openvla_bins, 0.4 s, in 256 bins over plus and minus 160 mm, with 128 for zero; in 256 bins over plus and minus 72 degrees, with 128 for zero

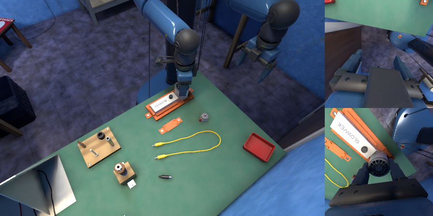R 80 -86 733, 2 51 86, -3 -86 51, 56. L 337 -144 685, 2 51 86, -56 -71 43, 94. Base. Camera 658, -3 -51 -86

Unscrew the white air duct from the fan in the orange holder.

128 128 128 127 85 55 126 128 128 128 128 128 128 255 128 128 128
